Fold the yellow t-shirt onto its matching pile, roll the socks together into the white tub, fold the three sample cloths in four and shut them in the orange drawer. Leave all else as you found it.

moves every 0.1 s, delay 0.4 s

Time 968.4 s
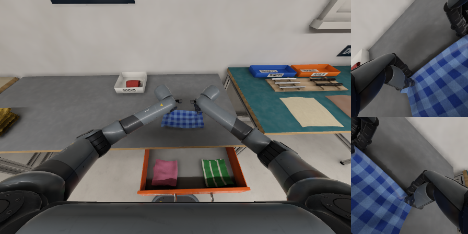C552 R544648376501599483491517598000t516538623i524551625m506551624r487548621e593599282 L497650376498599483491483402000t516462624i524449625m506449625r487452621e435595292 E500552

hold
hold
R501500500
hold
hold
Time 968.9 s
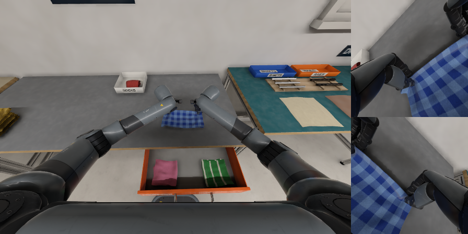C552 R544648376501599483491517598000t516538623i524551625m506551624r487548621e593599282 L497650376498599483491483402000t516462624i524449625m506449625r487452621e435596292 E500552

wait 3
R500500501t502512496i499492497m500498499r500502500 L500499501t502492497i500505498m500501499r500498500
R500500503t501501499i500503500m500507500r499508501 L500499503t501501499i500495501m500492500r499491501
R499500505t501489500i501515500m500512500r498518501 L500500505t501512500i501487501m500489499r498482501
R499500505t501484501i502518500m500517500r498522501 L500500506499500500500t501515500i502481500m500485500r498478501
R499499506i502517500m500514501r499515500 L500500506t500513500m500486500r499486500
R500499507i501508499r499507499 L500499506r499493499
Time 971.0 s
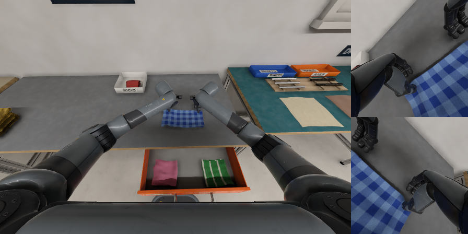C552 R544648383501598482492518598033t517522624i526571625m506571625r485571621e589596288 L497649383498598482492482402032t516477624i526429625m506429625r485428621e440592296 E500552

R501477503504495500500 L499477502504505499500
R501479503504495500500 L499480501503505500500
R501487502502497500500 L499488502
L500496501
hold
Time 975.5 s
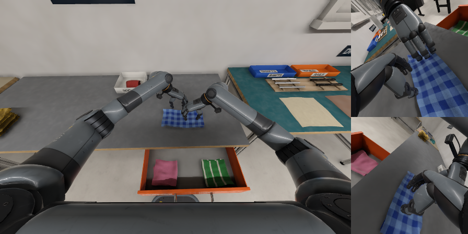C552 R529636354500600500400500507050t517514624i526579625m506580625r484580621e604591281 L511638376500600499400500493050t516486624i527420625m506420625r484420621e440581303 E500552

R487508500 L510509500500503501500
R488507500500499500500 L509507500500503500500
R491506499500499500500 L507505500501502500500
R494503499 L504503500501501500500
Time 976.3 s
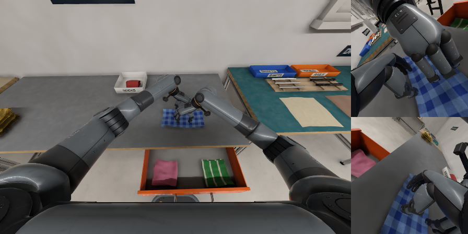C552 R519643353500600499400500503050t517514624i526579625m506580625r484580621e596594285 L519645376499600500400499502050t516486624i527420625m506420625r484420621e453580304 E500552

R500506501 L499506500
R499509501501498500500 L499509500499499500500
R499510501 L498510500
R499508501500499500500 L498508500500499499500
R499507501500499500500 L498507500
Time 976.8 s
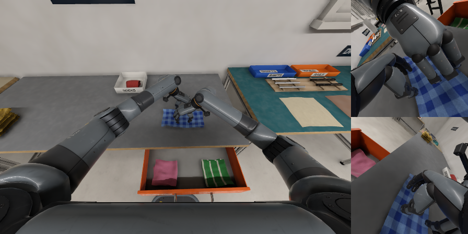C552 R518643354500600500400500503050t517514624i526579625m506580625r484580621e596594285 L519646377499600501400499502050t516486624i527420625m506420625r484420621e453580305 E500552

L499504500500499500500
hold
hold
hold
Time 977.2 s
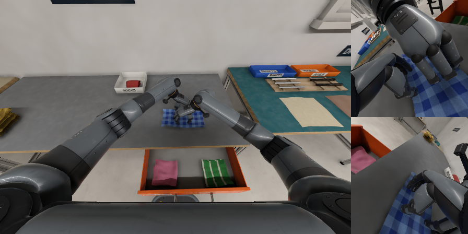C552 R518647354500600500400500501050t517514624i526579625m506580625r484580621e594595285 L518650377500600500400500501050t516486624i527420625m506420625r484420621e454581304 E500552

hold
R500501500 L500501500
R500503500 L500504500
R500504500 L500506500
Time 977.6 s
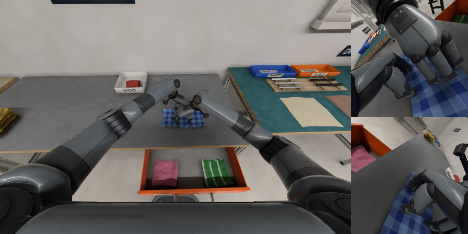C552 R518648354500600500400500500050t517514624i526579625m506580625r484580621e594595285 L518651377500600500400500500050t516486624i527420625m506420625r484420621e455581304 E500552

R500503500 L500506500
R500503500 L500506500
R500503500 L500507500
R500503500 Lt501500500
L499506500
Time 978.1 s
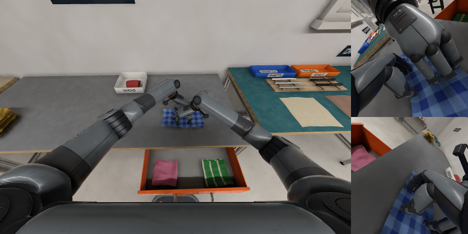C552 R518649355500600500400500500050t517514624i526579625m506580625r484580621e594596285 L518652377500600500400500500050t516486624i527420625m506420625r484420621e456582304 E500552

R500503501 L499505500t501499500i500499500
Ri500501500
L499504500
hold
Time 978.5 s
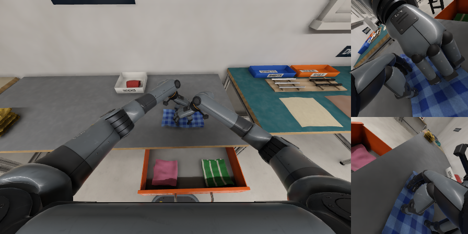C552 R518650355500600501400500500050t517514624i526579625m506580625r484580621e594596286 L518653377500600500400500500050t516487624i526421625m506421624r484420621e458581305 E500552

L499505500t501499500
Ri500502499 Lt501498500m500498501
Rt500500499 Li500499500
hold
R500503501
Ri500500501 Li500499500
hold
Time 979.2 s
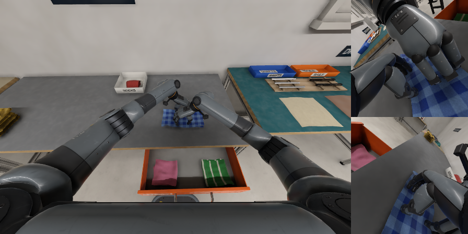C552 R518650355500600501400500500050t517513624i527580625m506580625r484580621e593596286 L518653377500600500400500500050t517487624i527421625m506420624r484420621e457581304 E500552

Rt500501501i500499501m500501500
hold
Rt500504501i500497500m500497500r500497500 L499504500t500496500i500503500m500503500r500503500
Rt500505500i500495500m500495500r500495500 Lt500495500i500505500m500505500r500505500
Rm500495500 L499505500t500495500
Rt500505500i499495500m500495500r500495500 Lt500495500i500505500m500505500r500505500
Rt500504500i499494500m500495500r500495500 Li500505500m500505500r500505500
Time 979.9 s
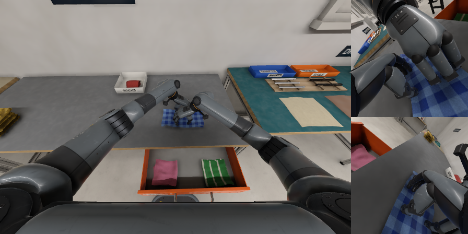C552 R518650355499600501400499500050t517513624i527580625m506580624r484580621e593596286 L518653377500600500400500500050t517486624i527420625m506420625r484420621e457581304 E500552

Rt500504500i499494500m500495500r500495500 L499504500t500496500i500505500m500505500r500505500
Rt500505500i499494500m500495500r500495500 Lt500495500i500505500m500505500r500505500
Rt500505500i499494500m500495500r500495500 L499505500t500495500i500505500m500505500r500505500
R501504500t500505500i499494500m500495500r500495500 Lt500495500i500505500m500505500r500505500
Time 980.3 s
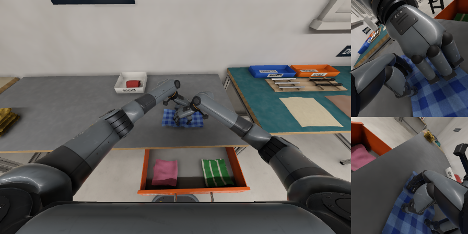C552 R518650355500600501400500500042t517517624i526576625m506575624r485575621e593596286 L518653377500600500400500500041t517483624i526424625m506425624r485425621e457581304 E500552

Rt500505500i499493500m500495500r500495500 Lt501494500i500505500m500505500r500505500
Rt501506500i499493500m500495500r500495500 Lt501494500i500505500m500505500r500505500
R501503501t501506500i499493500m500495500r500495500 L499504500t501494500i500505500m500505500r500505500
Rt500506500i499493500m500495500r500495500 Lt500493500i500505500m500505500r500505500
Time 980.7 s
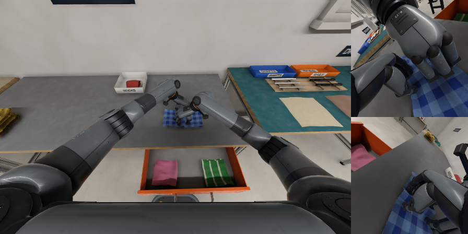C552 R518650355500600501400500500031t516522624i526569625m506568625r486568621e593596286 L518653377500600500400500500032t516479624i526430625m506431625r486432621e457581304 E500552

R501504501t500506499i499493499m500495500r500495500 L499505500t500493500i500505500m500505500r500505500
Rt500507499i499492499m500495500r500495500 Lt500493499i499505500m500505500r500505500
R501503500i499493500m500495500r500495500 Lt500492499i499506500m500505500r500505500
Rt501505500i499494500m500495500r500494500 Lt501493500i499506500m500505500r500505500
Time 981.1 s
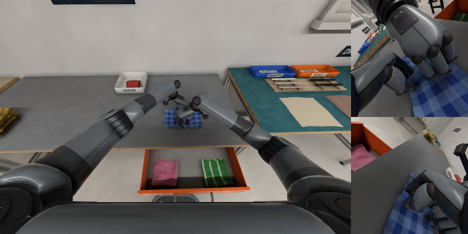C552 R518650355500600501400500500018t517527624i525561625m506562625r486562621e593596286 L518652377500600500400500500021t517474624i525435625m506438625r486438621e457582304 E500552

Rt501505500i499494499m500495500r501494500 L499504501t500495500i499506500m500505500r500505500
R500504500t501505500m500495500r501494500 Lt500494500i499506500m500505500r500505500
Ri500497499m500494499r500495500 Lt500492499i499507499m500506499r500505500
Rt501507498i500494498m500498499 Lt500495499i500505499m500502499
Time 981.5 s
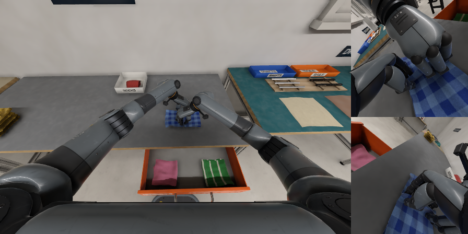C552 R518650355500600501400500500006t516533624i524554625m506556625r487556621e593596286 L518652377500600500400500500008t516467624i525442625m506444625r487444621e457582304 E500552

R501504501t502514496i499491497m500497498r500498499 Lt501488496i499508497m500505498
Rt502520493i499487495m500495497 Lt502481494i499511496m500507497
Lt502478492i499513495
Lm500508497
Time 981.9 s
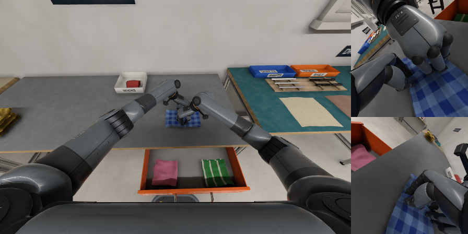C552 R518650355500600501400500500001t516534624i524551625m506551625r487549622e593596286 L519652377500600500400500500002t516465625i524446626m506447626r487450621e457581304 E500552

hold
Lt502479493
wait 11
L497504501
hold
L498505500
hold
R501503500
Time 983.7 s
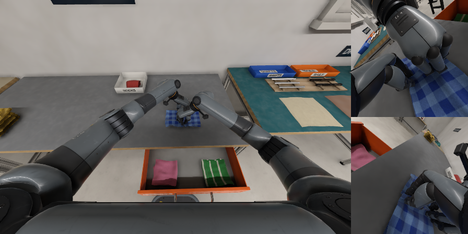C552 R518650355500600501400500500000t515535624i524550625m506551625r487548621e593596286 L519652377500600500400500500000t516464625i524447626m506448626r487452621e457581304 E500552

L498505501
R500504500
hold
hold
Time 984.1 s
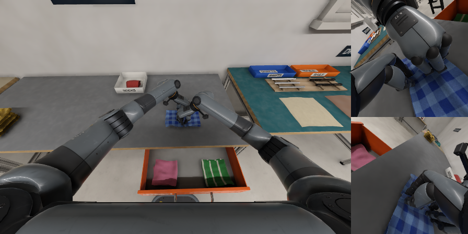C552 R518650355500600501400500500000t515535624i524550625m506551625r487548621e593596286 L519652377500600500400500500000t517464625i524447626m506448626r487452621e456582304 E500552

hold
R501497500 L498498500
R501490499 L497491499
R500484499t503519494 L498486499
R500482498 L499483498
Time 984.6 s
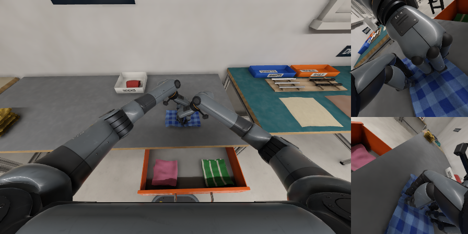C552 R518650355500600501400500500000t515535624i524549625m506551625r487548621e593596286 L518652377500600500400500500000t517464625i524447626m506448626r487452621e456582304 E500552

R500484498499500500500 L499484498
R500486498 L499486498
R500486499 L499488499
R500487499 L499489499
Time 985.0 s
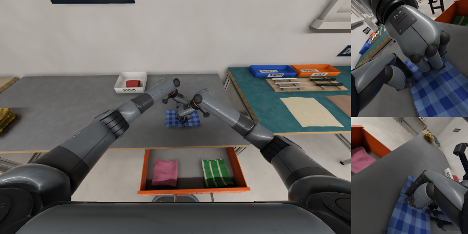C552 R518645354500600500400500500000t515535624i524549624m506551625r487548621e595595285 L518648376500600500400500500000t517464625i524448625m506448626r487452621e453582303 E500552

R500492499 L500492499
L500497499
hold
hold
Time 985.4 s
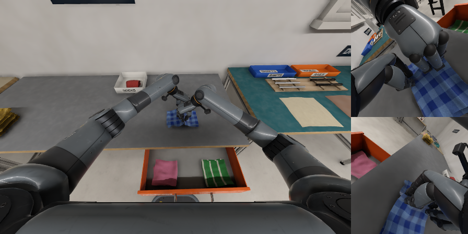C552 R518639353500600500400500500000t515535624i524549624m506551625r487548621e596593286 L517642376500600500400500500000t517464625i524448625m506448626r487452621e449581304 E500552

hold
hold
hold
hold
